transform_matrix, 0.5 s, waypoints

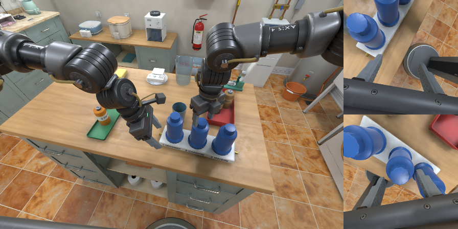R 498 -81 194, 0 0 -100, 58 -81 0, 64. L 408 80 201, 5 -42 -91, -99 -13 0, 74. Base. Head 5 49. Camera 129 7 636, 65 6 -75, 9 -100 0
right matrix: 0.812 0.583 -0.004 0.498 0.583 -0.813 -0.003 -0.081 -0.005 0.000 -1.000 0.194; gripper: 0.064
left matrix: 0.118 -0.992 0.050 0.408 -0.899 -0.128 -0.419 0.080 0.422 0.004 -0.907 0.201; gripper: 0.074
base: 0.000 0.000 0.000
head: 0.086 0.853

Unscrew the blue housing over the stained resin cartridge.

right matrix: 0.928 0.372 0.008 0.476 0.372 -0.928 -0.002 -0.181 0.006 0.005 -1.000 0.197; gripper: 0.059
